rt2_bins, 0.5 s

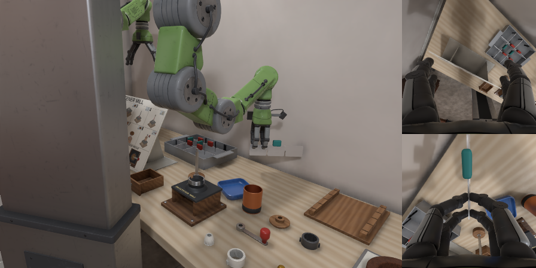R 467 -374 135, 4 1 -100, -97 -23 -5, 0, tips 18 -6 145, 18 6 145, -18 6 145, -18 -6 145. L 689 198 416, 0 0 -100, 0 -100 0, 126, tips 18 74 147, 18 -74 147, -18 -74 147, -18 74 147. Base. Camera -523 -378 475, 93 22 -30, 24 -97 2

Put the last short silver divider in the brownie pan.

0 153 212 128 126 131 191 255 128 128 128 128 128 128 128 128 128 128 128 128 128 128 128 128 128 128 0 128 128 128 128 128 128 128 128 128 128 128 128 128 128 128
